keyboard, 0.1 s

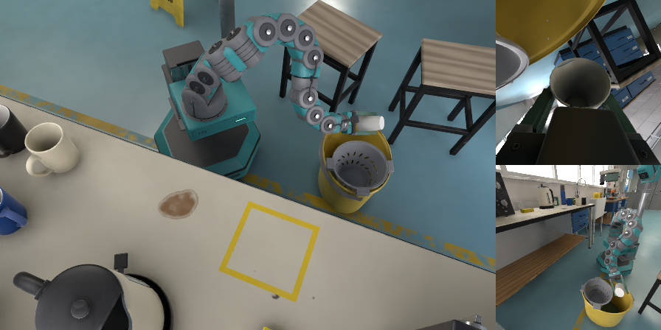R 493 1187 862, 93 31 20, 0 -55 84, 63. Camera 1549, 0 87 49, 100 0 0

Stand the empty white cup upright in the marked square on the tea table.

> x2
